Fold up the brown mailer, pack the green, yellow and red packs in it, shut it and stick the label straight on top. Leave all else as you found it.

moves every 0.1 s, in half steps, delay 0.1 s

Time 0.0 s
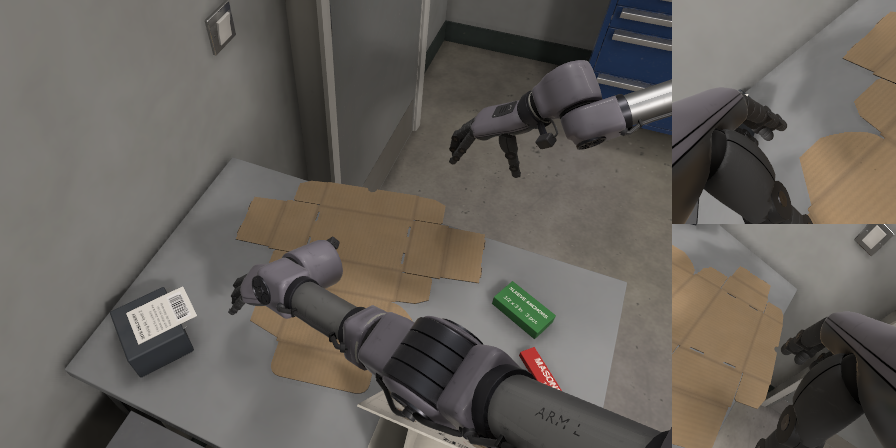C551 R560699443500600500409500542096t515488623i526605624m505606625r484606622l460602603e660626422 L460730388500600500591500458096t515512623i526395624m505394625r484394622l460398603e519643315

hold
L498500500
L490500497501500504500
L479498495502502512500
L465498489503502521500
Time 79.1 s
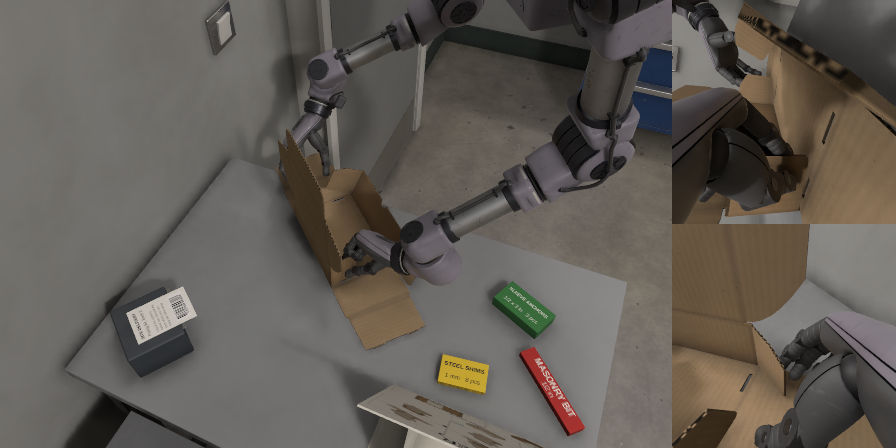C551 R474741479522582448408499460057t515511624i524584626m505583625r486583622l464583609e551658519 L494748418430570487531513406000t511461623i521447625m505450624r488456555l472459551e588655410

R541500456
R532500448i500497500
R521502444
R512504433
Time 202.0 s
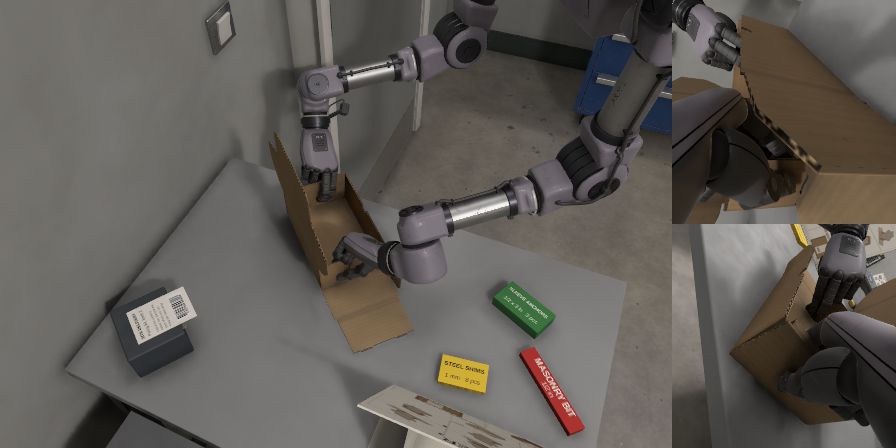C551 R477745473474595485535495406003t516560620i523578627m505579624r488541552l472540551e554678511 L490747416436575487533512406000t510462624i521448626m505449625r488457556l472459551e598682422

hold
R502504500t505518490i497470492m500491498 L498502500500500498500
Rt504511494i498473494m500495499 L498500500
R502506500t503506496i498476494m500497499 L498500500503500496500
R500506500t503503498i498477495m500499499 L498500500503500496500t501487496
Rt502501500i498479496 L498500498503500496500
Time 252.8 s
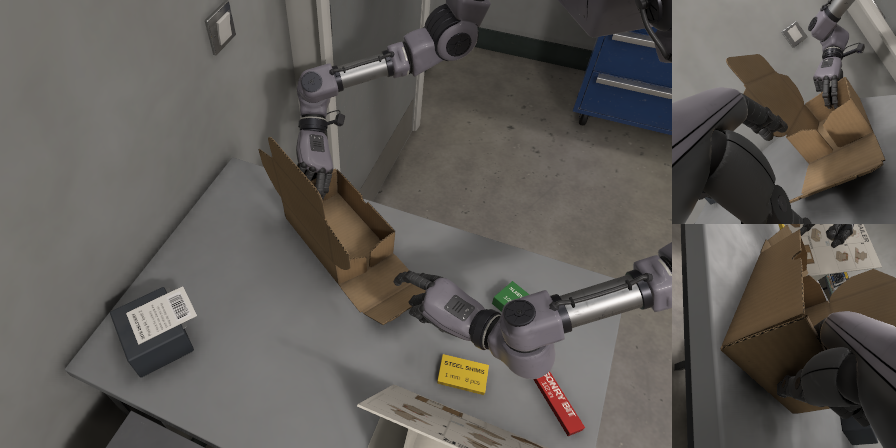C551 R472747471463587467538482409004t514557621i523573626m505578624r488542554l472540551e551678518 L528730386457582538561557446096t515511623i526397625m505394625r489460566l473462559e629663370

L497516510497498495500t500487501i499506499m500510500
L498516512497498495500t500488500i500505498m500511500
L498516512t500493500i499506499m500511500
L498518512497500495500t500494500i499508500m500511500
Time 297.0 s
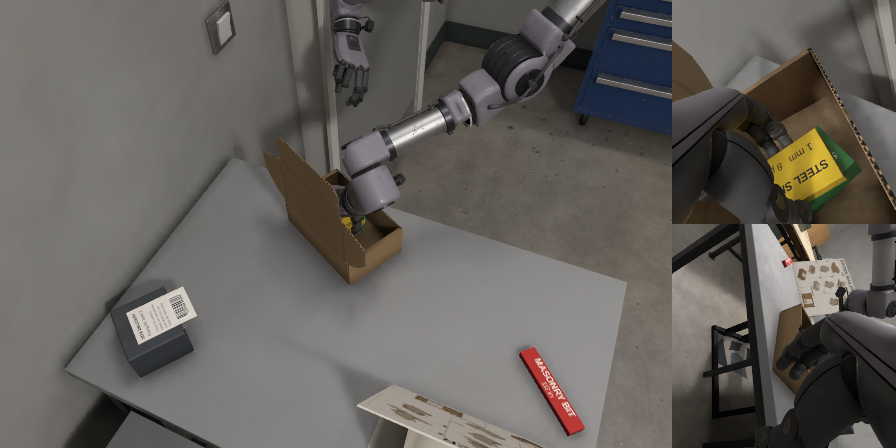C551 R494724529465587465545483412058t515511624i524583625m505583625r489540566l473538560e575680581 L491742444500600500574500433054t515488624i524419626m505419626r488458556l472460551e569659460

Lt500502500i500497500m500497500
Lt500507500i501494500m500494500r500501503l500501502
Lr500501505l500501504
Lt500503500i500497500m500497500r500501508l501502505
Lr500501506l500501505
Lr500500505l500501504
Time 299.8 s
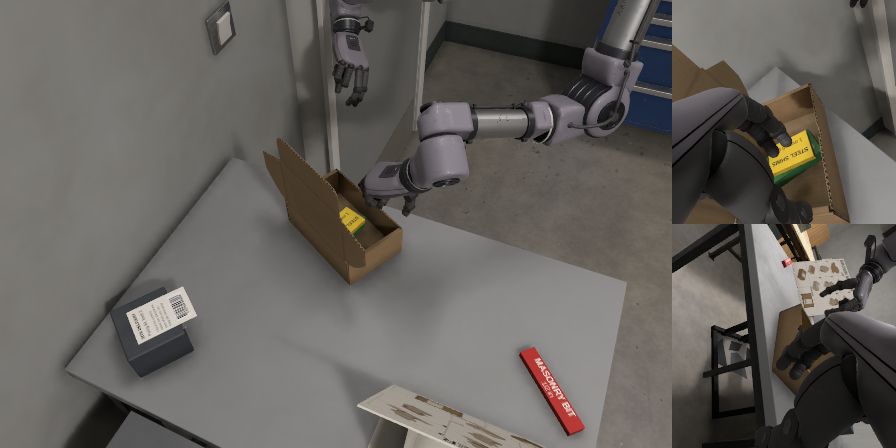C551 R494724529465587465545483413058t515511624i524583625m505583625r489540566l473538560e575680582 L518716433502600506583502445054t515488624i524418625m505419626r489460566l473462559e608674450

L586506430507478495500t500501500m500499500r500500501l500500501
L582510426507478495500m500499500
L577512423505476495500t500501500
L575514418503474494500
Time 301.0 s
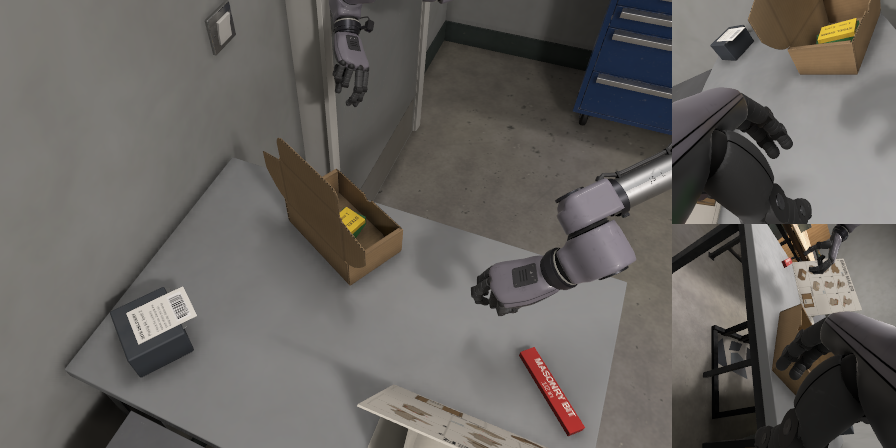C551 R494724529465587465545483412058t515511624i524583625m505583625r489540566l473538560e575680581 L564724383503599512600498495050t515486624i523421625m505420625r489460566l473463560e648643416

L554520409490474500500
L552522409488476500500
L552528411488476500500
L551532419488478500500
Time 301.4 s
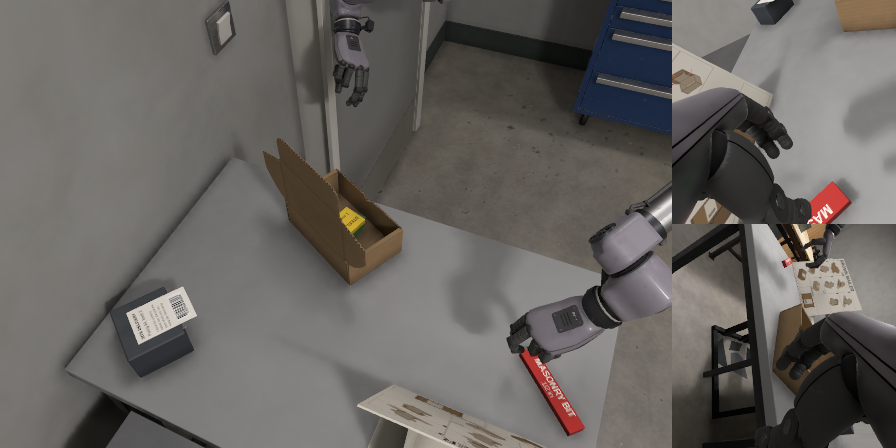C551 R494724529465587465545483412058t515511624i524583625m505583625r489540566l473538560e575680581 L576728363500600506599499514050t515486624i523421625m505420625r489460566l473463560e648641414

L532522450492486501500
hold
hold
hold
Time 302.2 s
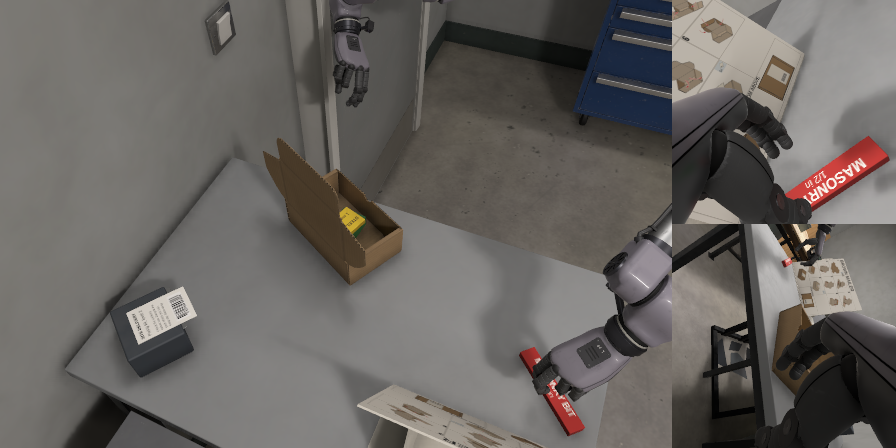C551 R494724529465587465545483412058t515511624i524583625m505583625r489540566l473538560e575680581 L582736353500600500595500531050t515486624i523421625m505420625r489460566l473463560e645647417

hold
hold
hold
hold
L500524500
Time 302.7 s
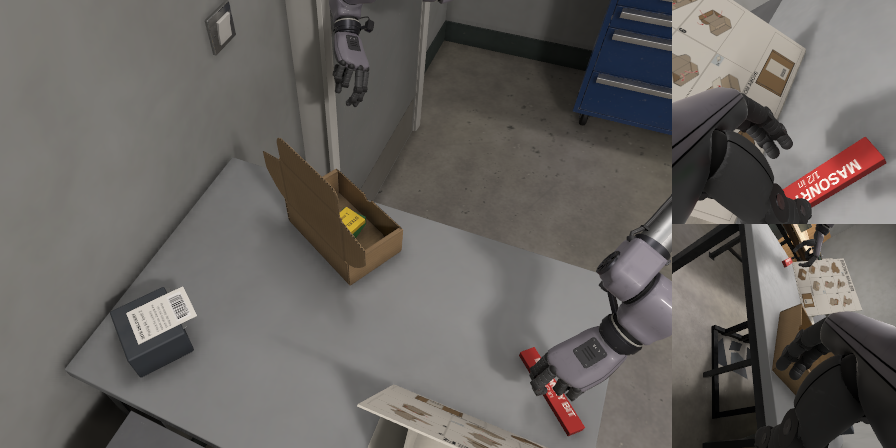C551 R494724529465587465545483412058t515511624i524583625m505583625r489540566l473538560e575680581 L582737353500600500594500534050t515486624i523421625m505420625r489460566l473463560e645648418

L500548500
L500562502
L500554500
L500534500
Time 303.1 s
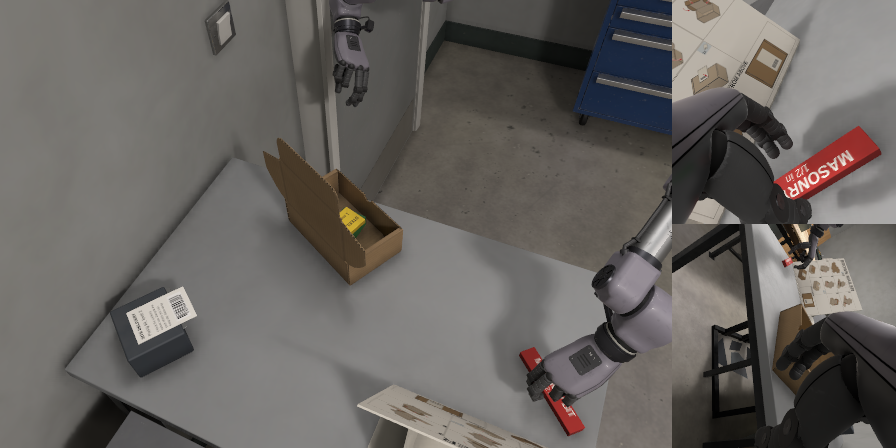C551 R494724529465587465545483412058t515511624i524583625m505583625r489540566l473538560e575680581 L582745353500600500594500534050t515486624i523421625m505420625r489460566l473463560e637653420

L498512500
hold
Lt500498500i500501500m500502500
Lt500495500i500505500m500505500
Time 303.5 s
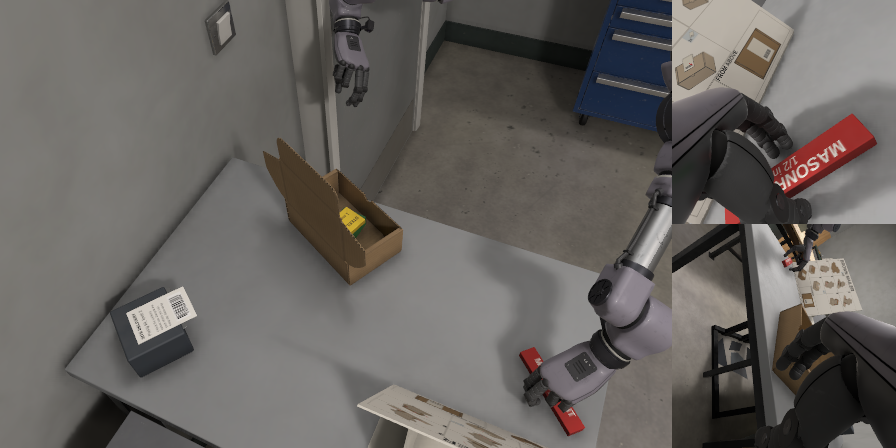C551 R494724529465587465545483412058t515511624i524583625m505583625r489540566l473538560e575680581 L582750353500600500594500534050t515486624i523421625m505420625r489460566l473463560e630654420

Lt500491500i499508500m500509500
Lt500489500i499511500m500510500
Lt500489500i499511500m500511500
Lt500491500i500504500m500505500
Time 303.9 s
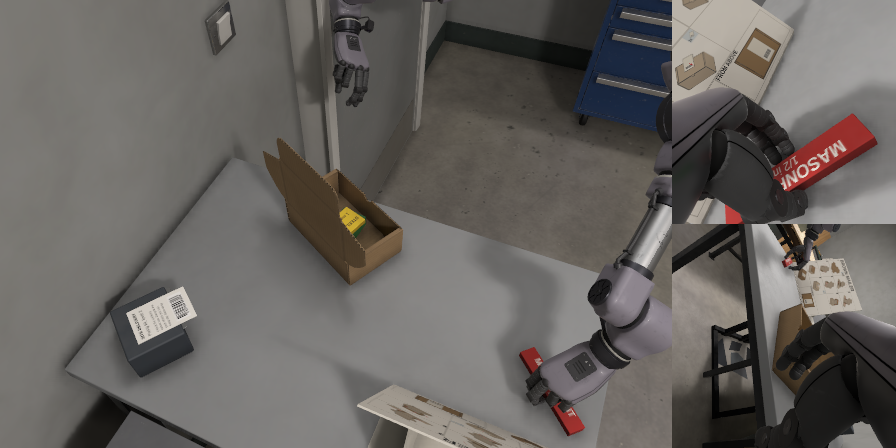C551 R494724529465587465545483412058t515511624i524583625m505583625r489540566l473538560e575680581 L582750353500600500594500534032t515477625i523430625m505430625r489460566l473463560e630654420

L500500500t500503500i500501500
Lt501492498i500504499m500504498r500500499l500500499
Lt502482494i499509497m500509496r500500497l500500497
Lt503474491i499512496m500512495
L500500500r500500497
Lt502476492i499513497m500512496r500500497l500500498
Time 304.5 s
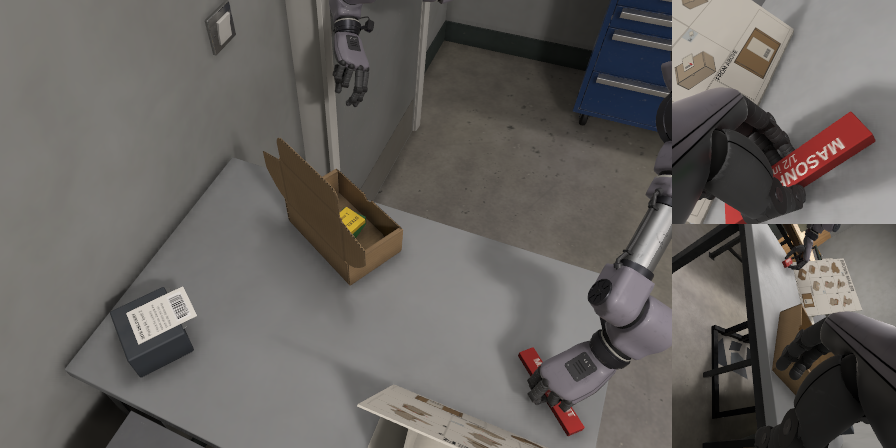C551 R494724529465587465545483412058t515511624i524583625m505583625r489540566l473538560e575680581 L582750353500600500594500534025t515473624i522433625m505433625r489460564l473462558e630654420

Lr500500497l500500498
Lr500500497l500500498
Lm500512495r500500497l500500498
hold
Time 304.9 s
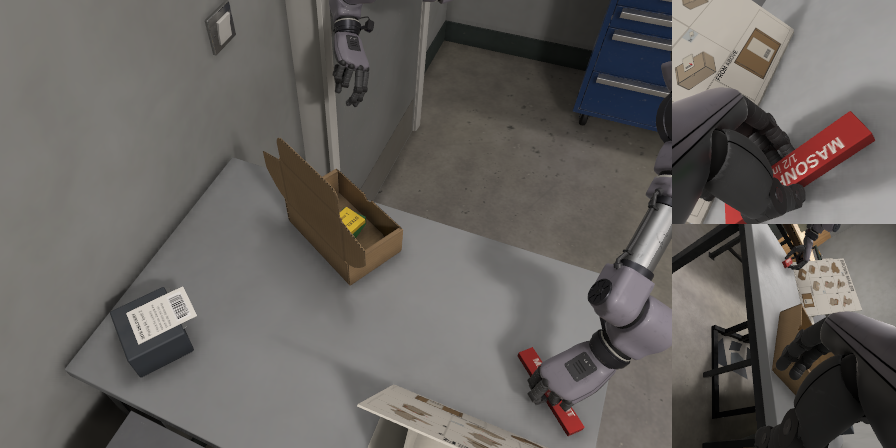C551 R494724529465587465545483412058t515511624i524583625m505583625r489540566l473538560e575680581 L582750353500600500594500534024t515473624i522434625m505434625r489460561l473463555e631654420

Lr500499497l500499498
L500496502
L487472516502504498500
L474444535507508497500r500499499l500499498
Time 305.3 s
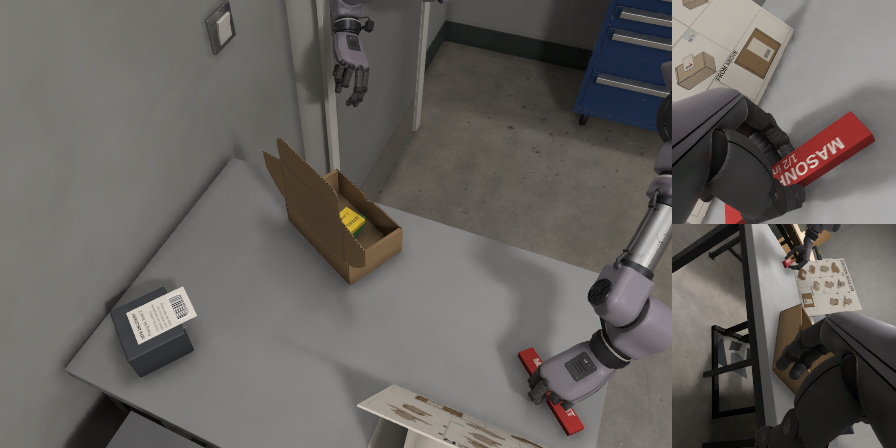C551 R494724529465587465545483412058t515511624i524583625m505583625r489540566l473538560e575680581 L582749353500600500594500534024t515473624i522434625m505434625r488459557l473462553e631654420

L461436559509510495500
L452448578511512496500
L444458589511512496500
L444462591509510495500
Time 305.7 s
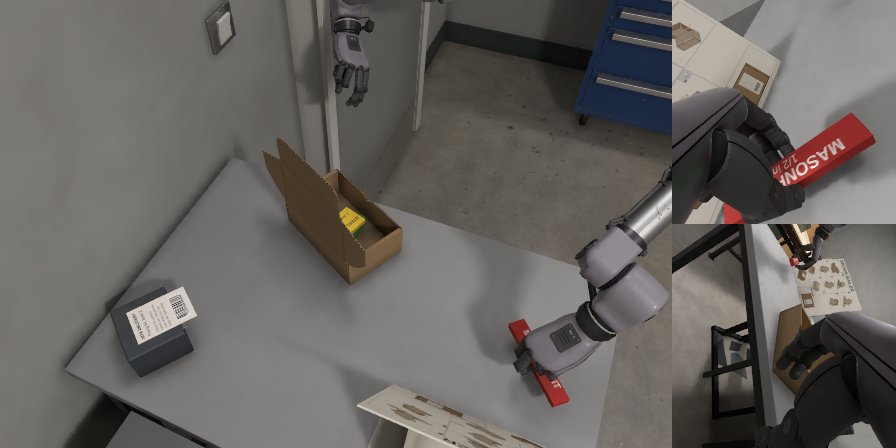C551 R494724529465587465545483412058t515511624i524583625m505583625r489540566l473538560e575680581 L575738364504600505596495527024t515473624i522434625m505434625r488458556l472461551e645651421

L441464592509510495500
L442468590507508497500
L436470587505504497500
L434472587
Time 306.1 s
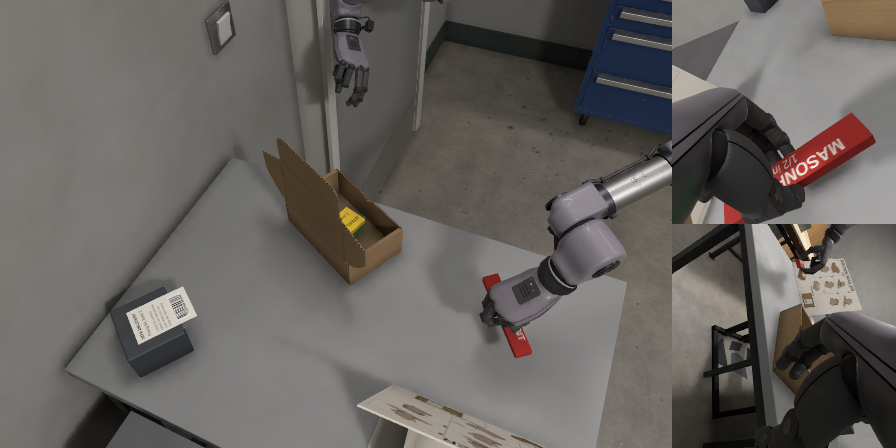C551 R494724529465587465545483412058t515511624i524583625m505583625r489540566l473538560e575680581 L563731384508599510598491520024t515473624i522434625m505434625r488458556l472461551e648654424

L428472584
L425472582498496500500
L422476575496492501500
L416478574494488501500
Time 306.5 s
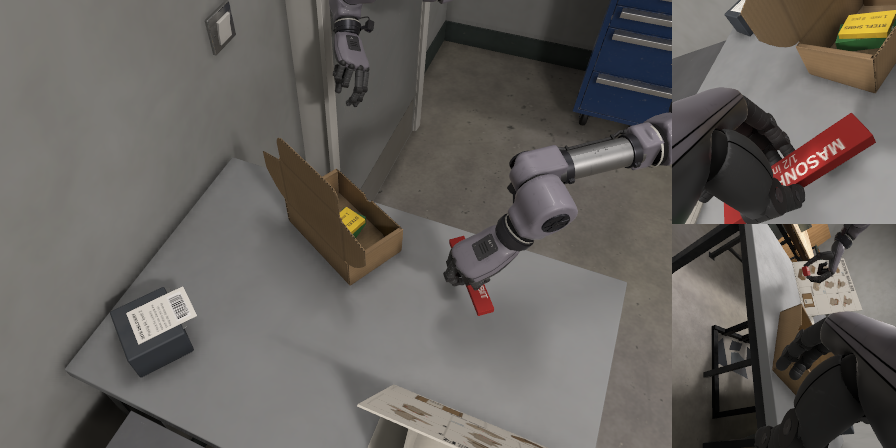C551 R494724529465587465545483412058t515511624i524583625m505583625r489540566l473538560e575680581 L549725401509599510597489521024t515473624i522434625m505434625r488458556l472461551e641664434

L412480570493484503500
L409484567493482505500
L408490561493482505500
L404496560493480505500
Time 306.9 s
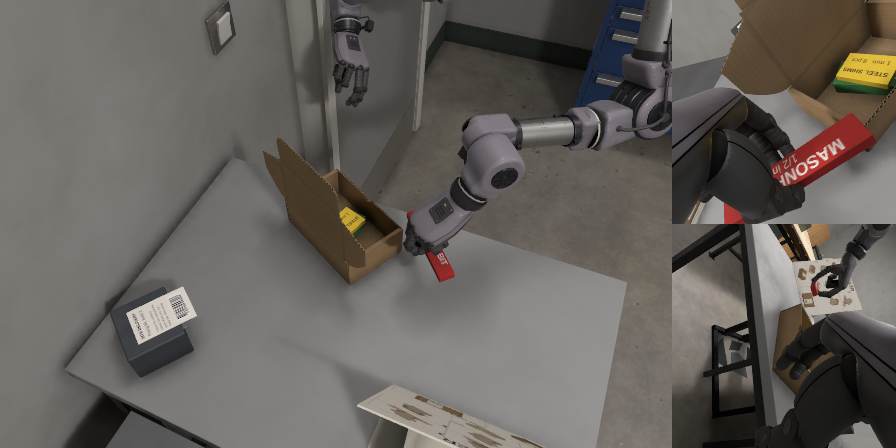C551 R494724529465587465545483412058t515511624i524583625m505583625r489540566l473538560e575680581 L530721416506600506595493532024t515473624i522434625m505434625r488458556l472461551e624677454

L402500560493482505500
L406506558493486503500
L404512558495490503500
L406516558495496503500
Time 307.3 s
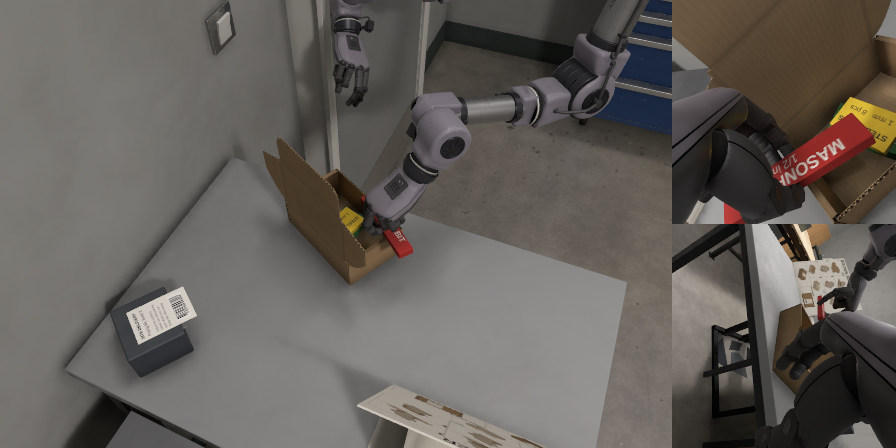C551 R494724529465587465545483412058t515511624i524583625m505583625r489540566l473538560e575680581 L510721428502600503590497544024t515473624i522434625m505434625r488458556l472461551e603679473

L410522561
L414526562498506502500
L438550545
L473574518
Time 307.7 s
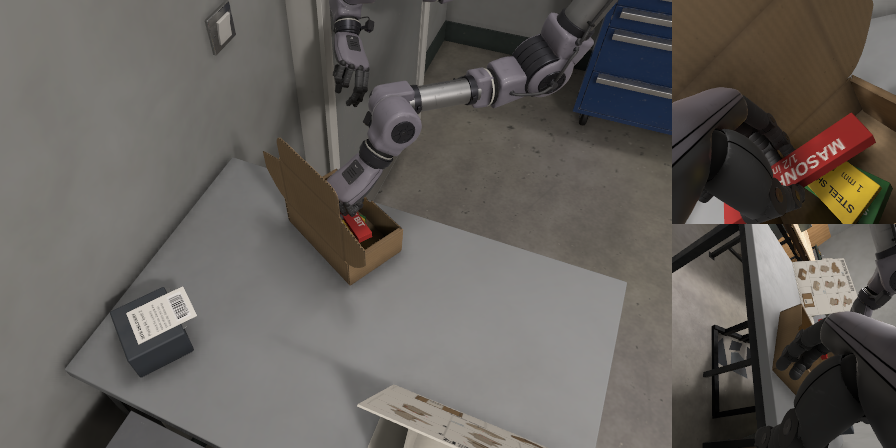C551 R494724529465587465545483412058t515511624i524583625m505583625r489540566l473538560e575680581 L491725441501600501590499544024t515473624i522434625m505434625r488458556l472461551e587673483

L500574500500500502500
L505550497t502480494i499511497m500510496r500499499l500499500
L503524496t501491498i500505499m500504499r500499500
L502510498t500501500i500499500m500499500r500501500l500501500
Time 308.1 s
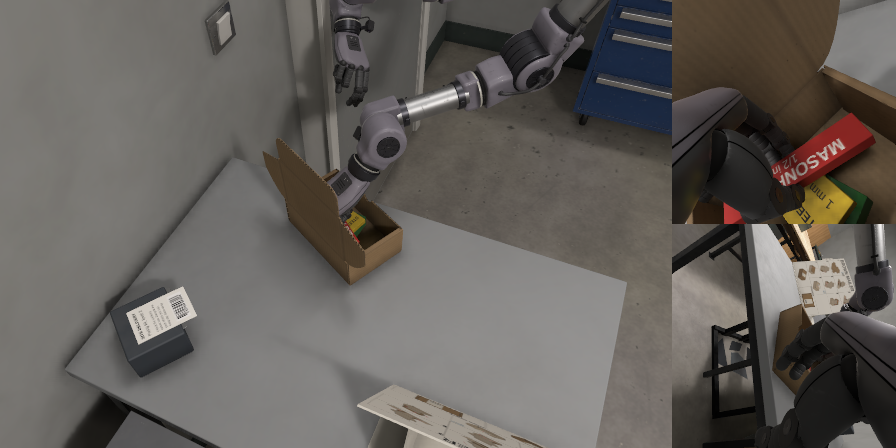C551 R494724529465587465545483412058t515511624i524583625m505583625r489540566l473538560e575680581 L488738443500600500590500543024t515473624i522434625m505434625r488458556l472461551e583671482

Lr500501501l500501500
Li500499500
Lt500500499i500499500m500499500
Lt500501500i500498500m500498500
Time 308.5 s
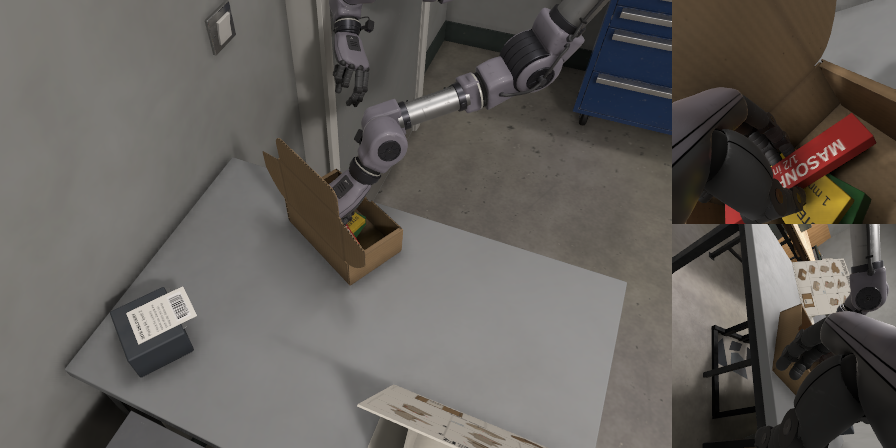C551 R494724529465587465545483412058t515511624i524583625m505583625r489540566l473538560e575680581 L488739443500600500590500543028t515475624i522432626m505432625r488458557l473461551e583672482

Lt500505500i501494500m500493500r500500502l500500502
Lt500506501m500492500r500501505l500501504
Lt500504501m500492500r500501505l500501505
Lt500501500i500499500m500494499r500501506l500501505
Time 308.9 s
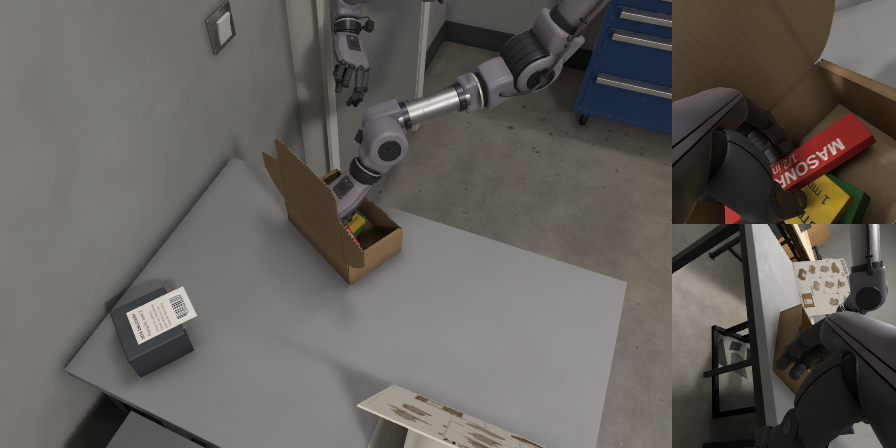C551 R494724529465587465545483412058t515511624i524583625m505583625r489540566l473538560e575680581 L488739443500600500590500543036t515479624i523427626m505428625r488459559l473461553e583672482

Lr500501505l500500504
Ll500500503
Lm500498500
Lm500498501
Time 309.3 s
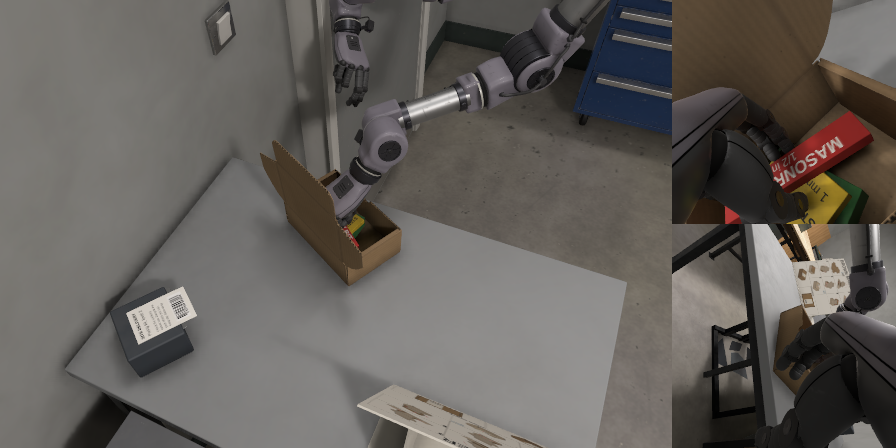C551 R494724529465587465545483412058t515511624i524583625m505583625r489540566l473538560e575680581 L488739443500600500590500543040t515480624i523426626m505424624r489460566l473462559e583672482

Lm500499501
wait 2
L498474500m500501500
L498450500
L500438500
L500442500m500501500
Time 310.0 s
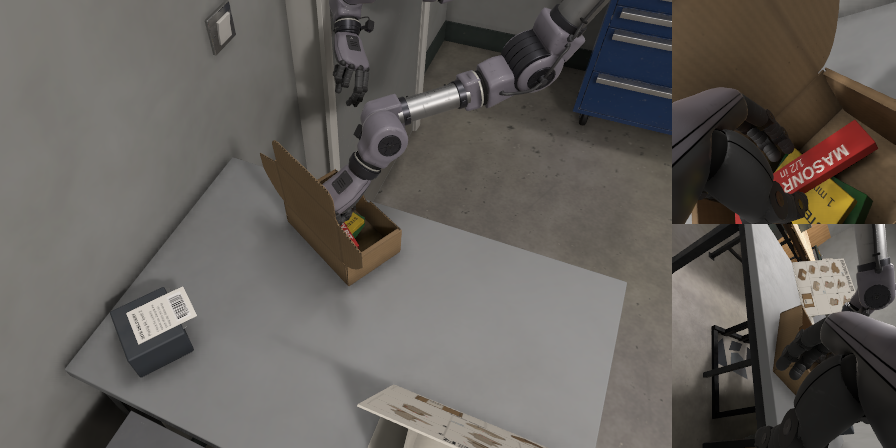C551 R494724529465587465545483412058t515511624i524583625m505583625r489540566l473538560e575680581 L488734443500600500590500543040t515480624i523426626m505425625r489460566l473462559e584672483

L500462500
Lm500501500
hold
hold
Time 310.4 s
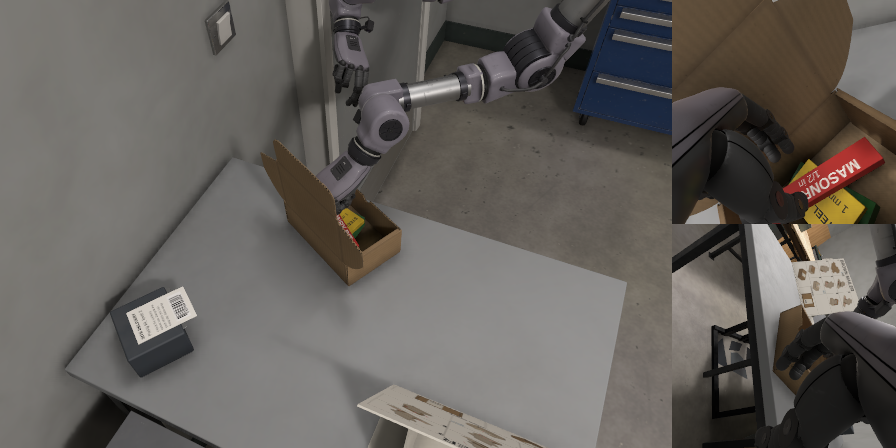C551 R494724529465587465545483412058t515511624i524583625m505583625r489540566l473538560e575680581 L488726443500600500590500543039t515480624i523426626m505426625r489460566l473462559e584672484

L526496512497514495500t500499500i500502500m500502500
L551492524495528493500t500495500i499506500m500505500
L554496531497536493500
L536498528497538493500i499505500m500505500
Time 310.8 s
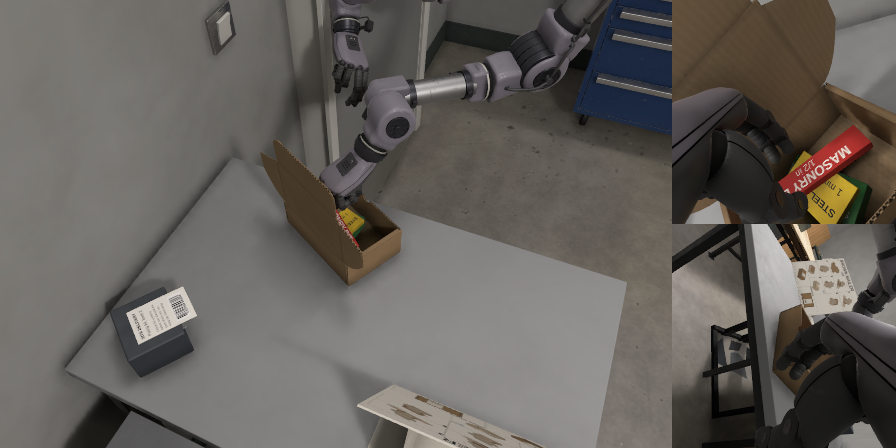C551 R494724529465587465545483412058t515511624i524583625m505583625r489540566l473538560e575680581 L493725445502600498594499534036t515479624i523428626m505428625r489460566l473462559e589674486

L526496528497538495500t500496500m500504500
L524498530498538498500t501495499i500504499m500503499
L522498528498540500500t501500500i500501500m500501500
L519498523498540500500t500499500i500501500
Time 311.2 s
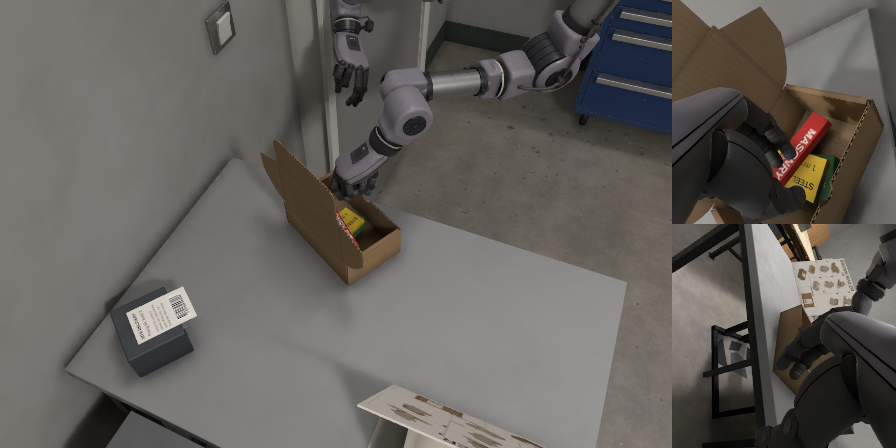C551 R494724529465587465545483412058t515511624i524583625m505583625r489540566l473538560e575680581 L500724451504600495600497508025t515473624i522433625m505433625r489460566l473462559e594676488

L515498521498540502500t500492498i500504499m500504499r500500499l500500499
L513498520497538504500t499500500i500499500m500501500r500500501l500500501
L513498520497538506500
L511500520497538508500m500498501r500500501l500500501
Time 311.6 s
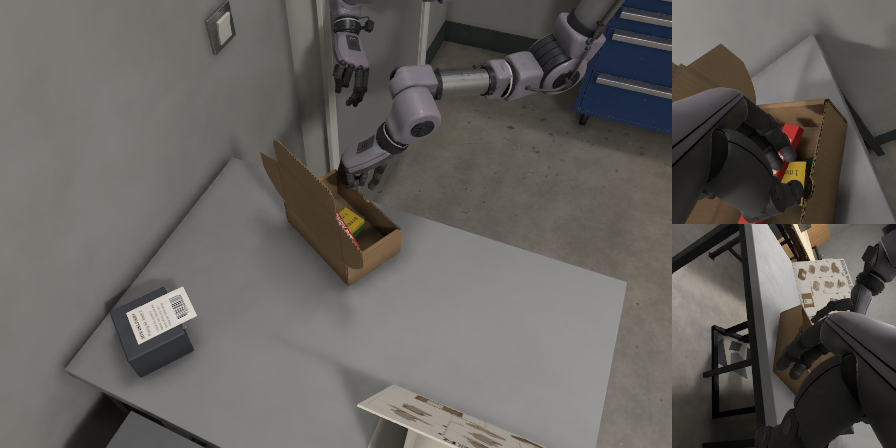C551 R494724529465587465545483412058t515511624i524583625m505583625r489540566l473538560e575680581 L503724456500600491598498479017t515469623i522437625m505436624r489460565l473462559e598678488

L509500520495538509500t500502501
L509500520497536510500
L509500522496536512500
L507500519496536512500
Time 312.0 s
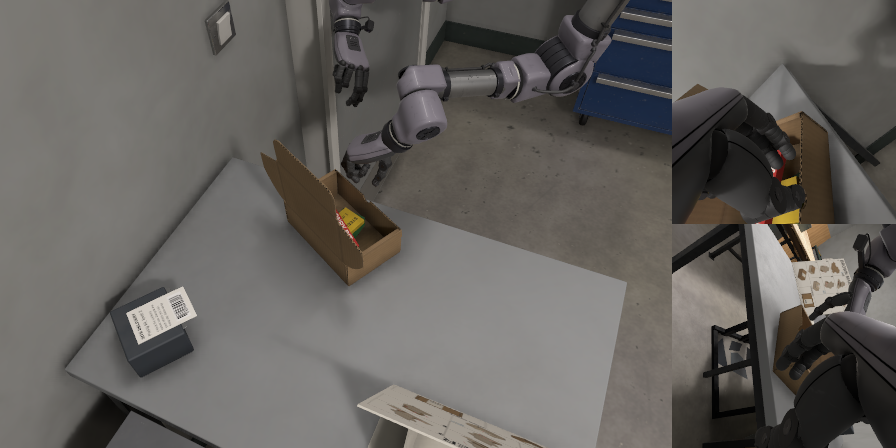C551 R494724529465587465545483412058t515511624i524583625m505583625r489540566l473538560e575680581 L505724460491599489588502453024t514473624i522433625m505434625r489460566l473462560e601679487

L505500521496536514500
L503500521496536516500
L503500519496534516500
L503500519495532517500
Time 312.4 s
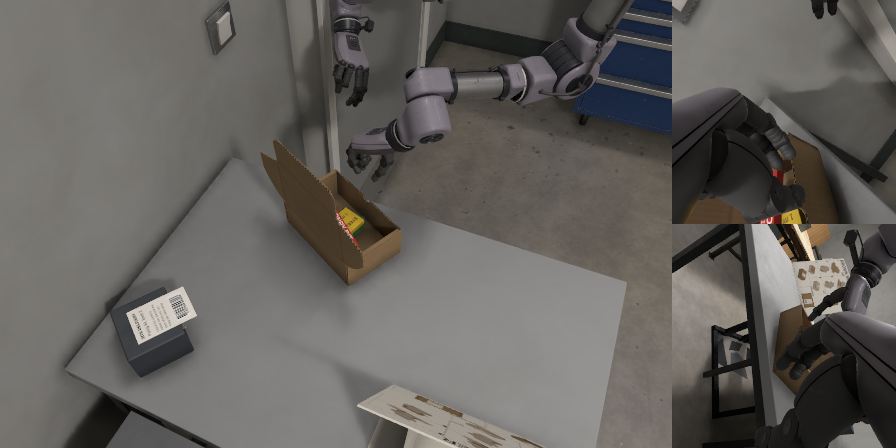C551 R494724529465587465545483412058t515511624i524583625m505583625r489540566l473538560e575680581 L505724465479597489573508432024t514473625i522433625m505434625r489460566l473462560e603679485

L503500521495534519500
L503500521495532519500
L500500512496518512500
hold
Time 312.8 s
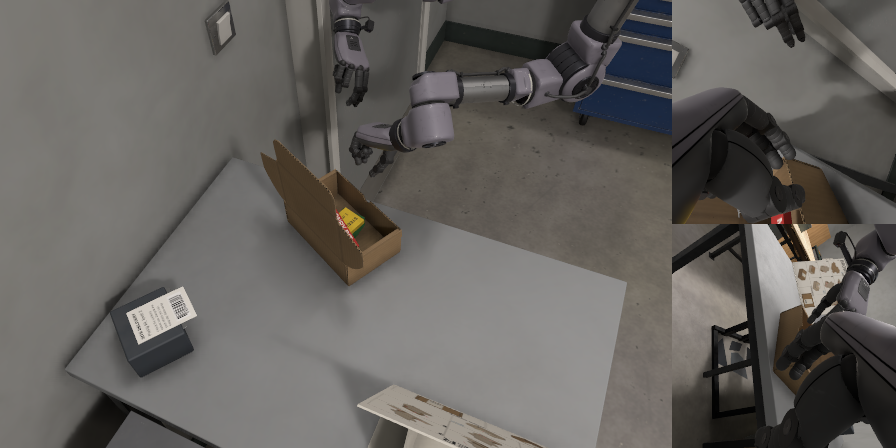C551 R494724529465587465545483412058t515511624i524583625m505583625r489540566l473538560e575680581 L505723469464593492553513416024t515473625i522433625m505434625r489460566l473462560e606680484

hold
hold
B501501501
B504501509
B510503525
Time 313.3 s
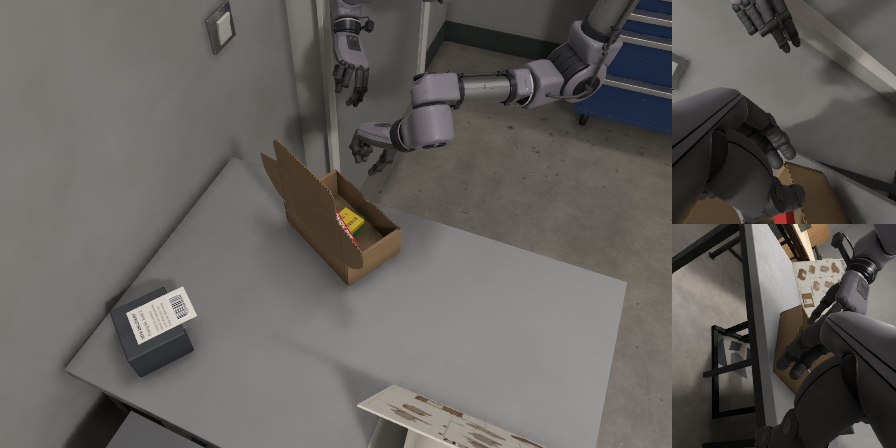C551 R494724529465587465545483412058t515511624i524583625m505583625r489540566l473538560e575680581 L505723469462592492551514415024t515473625i522433625m505434625r489460566l473462560e606680484

L498500500500502500500 B517504543
B523506557
B527507566
B528508568
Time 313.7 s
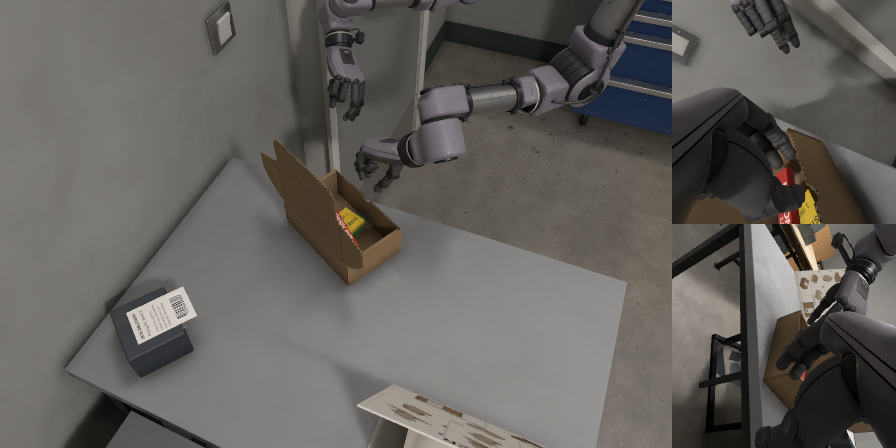C551 R490724512469587462555483418058t515511624i524583625m505583625r489540566l473538560e565680573 L508724454463592488559514420024t515473625i522433625m505434625r489460566l473462560e607680479

B525508563
B522507554
L502500500 B516504539
B509502523
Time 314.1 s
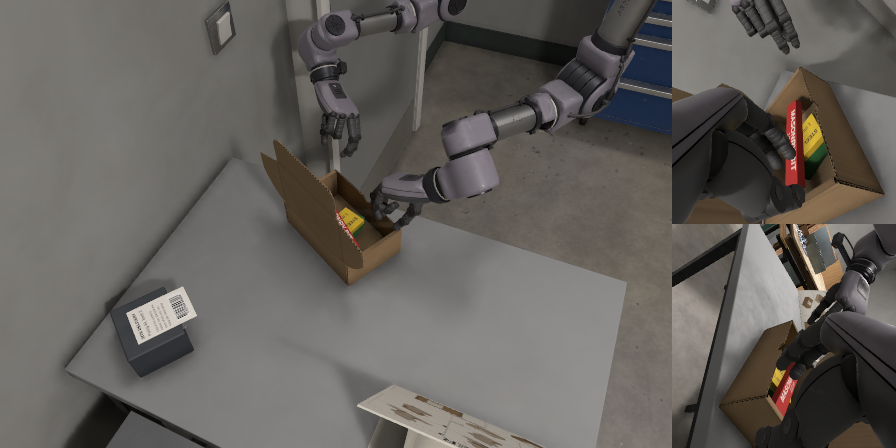C551 R488724482477587457569483429058t515511624i524583625m505583625r489540566l473538560e551680556 L516723429465592482572514432024t515473625i522433625m505434625r489460566l473462560e609680472

hold
hold
hold
hold
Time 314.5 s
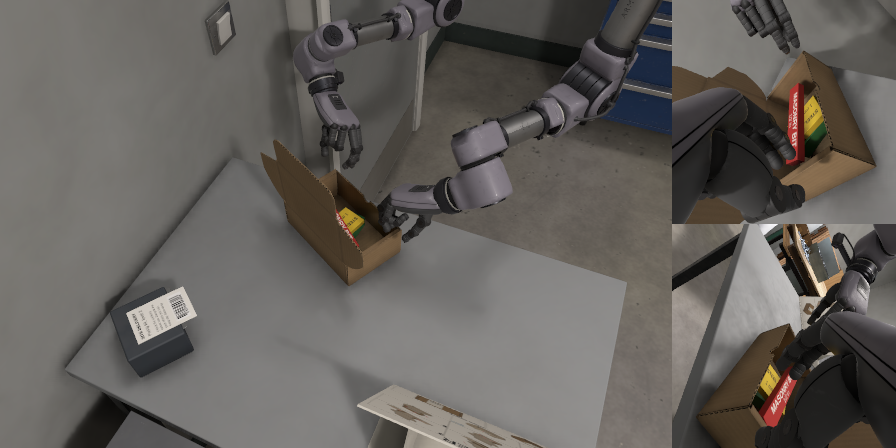C551 R489724477478587456572483432058t515511624i524583625m505583625r489540566l473538560e548680553 L519723424466592481575514435024t515473625i522433625m505434625r489460566l473462560e609680470

hold
hold
R492466489504510488500t500501500i500498500m500498500 L474506508
R485434478510518477500t500504500i500495500m500495500 L453510517
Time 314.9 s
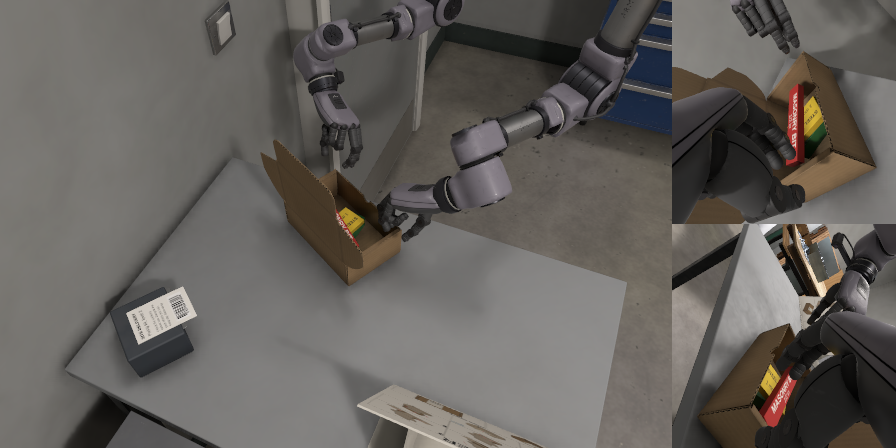C551 R489724477478587456571483432058t515511624i524583625m505583625r489540566l473538560e548680553 L519723424466592481575514435024t515473625i522433625m505434625r489460566l473462560e609680471

R478418472510524471500m500495500 L459506514
R482424473510524471500t500504500i500495500m500495500 L485502506
R486426476510524471500t501500500i500499500m500499500 L502502500
R484428475512524474500t501509499i500495500m500495499r500500499l500500499
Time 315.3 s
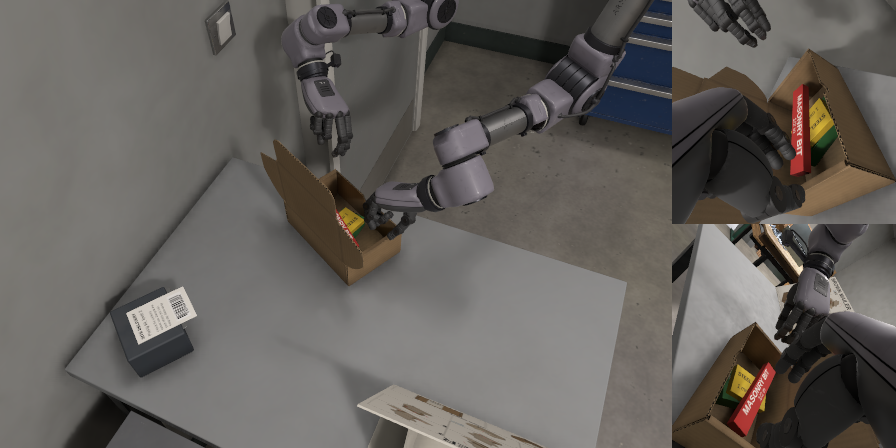C551 R486710472489593464556476421049t515514624i523578625m505578625r489540566l473538560e543678547 L512725427466592481575514435024t515473625i522433625m505434625r489460566l473462560e603679472

R481428477512526474500t500501500i500499500m500499500r500499500l500499500
R485432478510526473500t500503500i500498500m500498500r500499500l500499500
R483436479510526473500t500498500i500501500m500501500r500500501l500500501
R483438477510528473500
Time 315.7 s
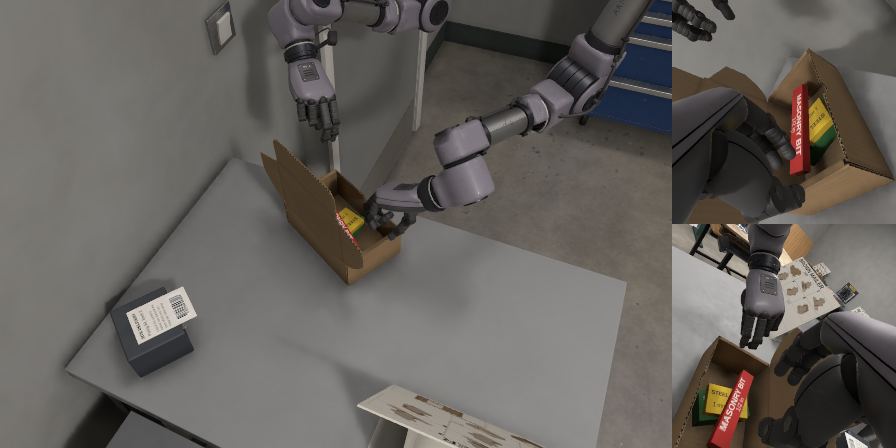C551 R483695468501596473536474410043t515518624i523576625m505576625r489539566l473537559e538675539 L512725426466592480575514435024t515473625i522433625m505434625r489460566l473462560e603679472

R481440477510528473500r500501500
R481444477510526475500
R480448475510526475500
R478452472508528475500
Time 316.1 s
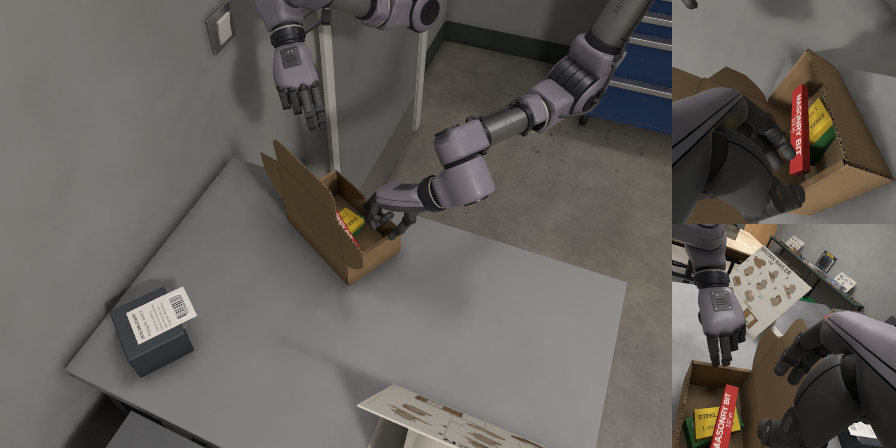C551 R479683463515596479513477404044t515517624i523576625m505576625r489540566l473538560e532670533 L512725427466592480575514435024t515473625i522433625m505434625r489460566l473462560e603679472

R474458472508528475500
R468464469508528475500
R457476461508528477500
R446492455508528477500
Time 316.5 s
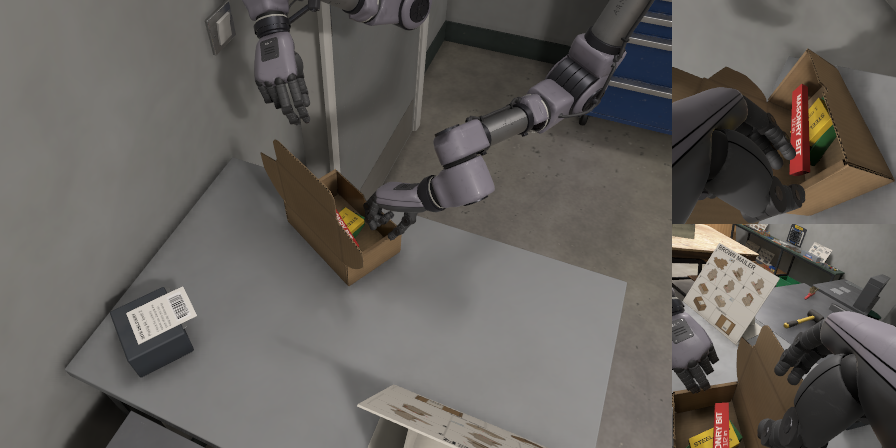C551 R474674457529594480490482402044t515517624i523576625m505576625r489540566l473538560e525664527 L512725427466592480575514435024t515473625i522433625m505434625r489460566l473462560e603679472

R436522456509522483500
R431544461508518489500
R453538477
hold
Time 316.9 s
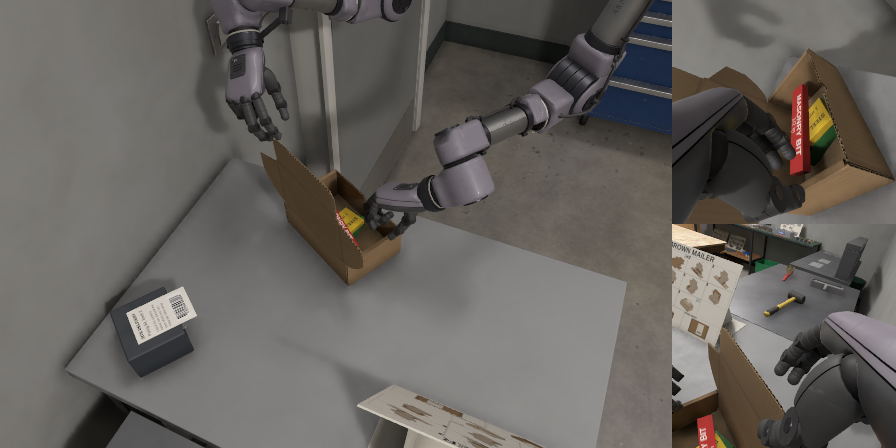C551 R463676448539590480472491404044t515517624i523576625m505576625r489540566l473538560e515655522 L512725426466592480575514435024t515473625i522433625m505434625r489460566l473462560e603679472

hold
hold
hold
L498504500500498500500
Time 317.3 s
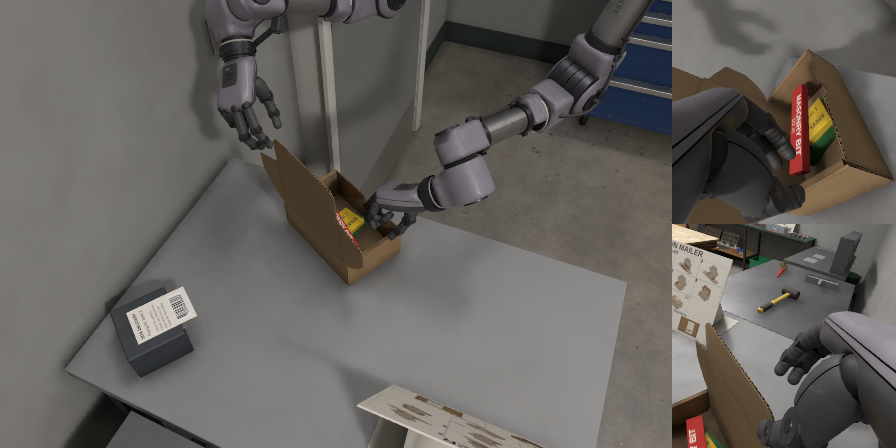C551 R460678447538590480470491405044t515517624i523576625m505576625r489540566l473538560e514654522 L512725427466592480575514435024t515473625i522433625m505434625r489460566l473462560e603679472

L491520495
L482538487
L477546480
L477548480
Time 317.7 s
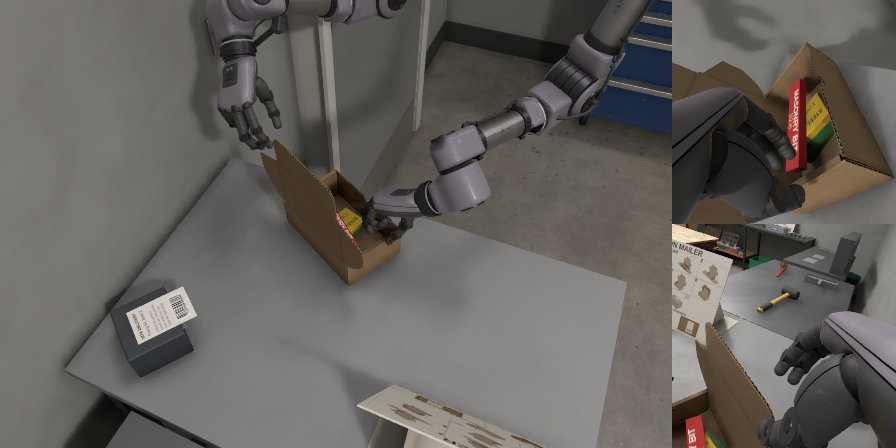C551 R460678447538590480470491405044t515517624i523576625m505576625r489540566l473538560e514654522 L510729425467592480576514436024t515473625i522433625m505434625r489460566l473462560e602678470

L478550483
L480544485
L487528490
hold
